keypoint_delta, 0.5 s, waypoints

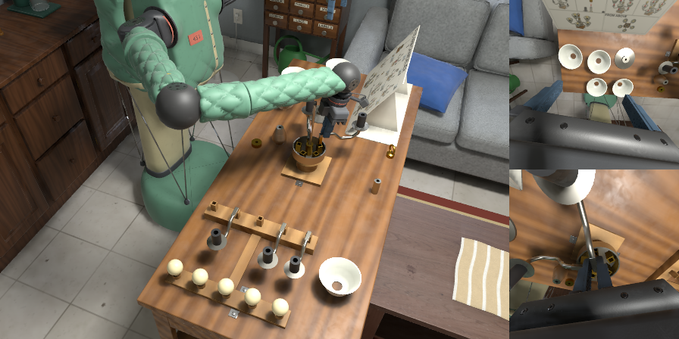R 241 948 1094, -15 99 -3, 23 0 -97, 11. L 306 747 1536, 0 100 0, -52 0 -85, 110. Camera 1101, 1 72 70, 100 -1 0

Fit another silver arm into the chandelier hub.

R502506500502499489497499511 L500500500500500500500500500
